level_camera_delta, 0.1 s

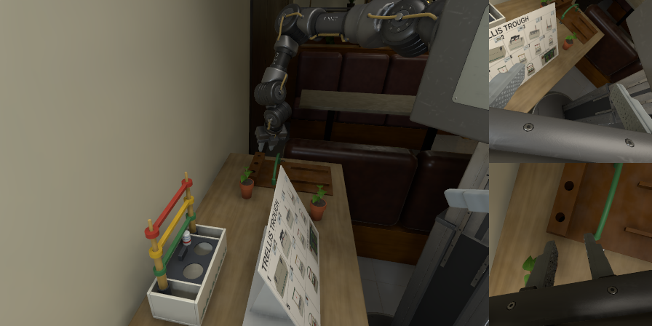R 88 496 1020, -13 86 49, 97 0 26, 35. L 306 178 280, -11 54 83, 92 -25 29, 110. Camera 695, 0 49 87, 100 0 0

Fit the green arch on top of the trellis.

R533527550502528500500 L500500500500500500500
